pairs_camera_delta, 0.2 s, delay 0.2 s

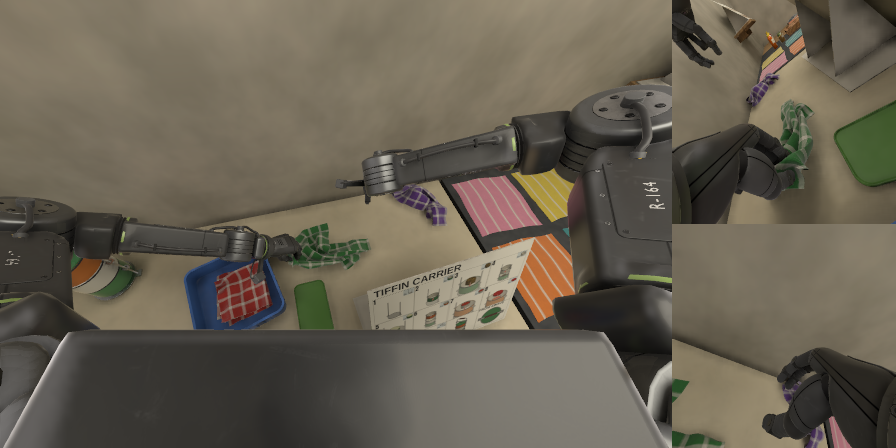R 89 -85 616, 0 50 86, 16 -85 50, 40, tips 13 13 104, 20 65 105, 5 65 105, -8 34 55, -18 33 50. L -135 105 684, 0 50 86, -86 44 -25, 0, tips 13 -36 102, 19 -48 104, 5 -47 104, -8 -36 47, -18 -35 43. Base. Head 0 60. Camera 1538, 0 -50 -87

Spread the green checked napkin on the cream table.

R: position x=-51 y=+32 z=+74 rotation rx=+0.1 ry=+3.3 rz=+6.2 grip=+1 thumb thumb_x=+0 thumb_y=+0 thumb_z=+0 index index_x=+0 index_y=+0 index_z=+0 middle middle_x=+0 middle_y=+0 middle_z=+0 ring ring_x=+0 ring_y=+0 ring_z=+0 little little_x=+0 little_y=+0 little_z=+0 | L: position x=-11 y=+2 z=-5 rotation rx=-0.1 ry=+0.3 rz=+0.4 thumb thumb_x=+2 thumb_y=-10 thumb_z=-4 index index_x=-1 index_y=+6 index_z=-2 middle middle_x=-1 middle_y=+5 middle_z=-2 ring ring_x=+0 ring_y=+1 ring_z=+0 little little_x=+0 little_y=+0 little_z=+0 | base forward=+0 left=+0 turn_left=+0.0 | head pan=+0.1 tilt=+0.0
